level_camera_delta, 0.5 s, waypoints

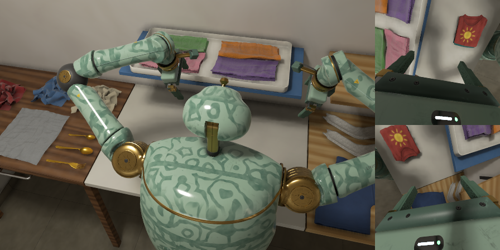R 349 780 799, -10 91 40, 30 -35 89, 108. L -50 780 902, 28 91 30, -15 36 -92, 109. Base. Camera 1217, -3 74 67, 100 4 0

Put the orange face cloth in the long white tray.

R501502496499500500500 L497502496499500500500 B500500500
